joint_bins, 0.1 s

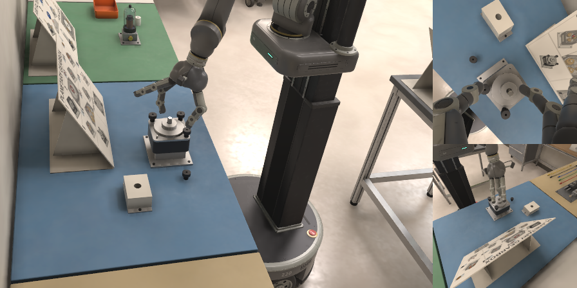R joints -25 27 -6 135 58 -1 8, 495 139 173, 31 6 -95, 68 -71 18, 73, tips 0 -56 176, 30 125 157, 0 40 178, -30 125 157. Torso joints 885. Base. Camera 960 1364 1044, -37 -72 -59, -92 37 12

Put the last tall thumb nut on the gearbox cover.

141 129 143 130 111 120 138 90 128 132 128 128 128 128 128 125 128 128 128 128 127 128 128 128
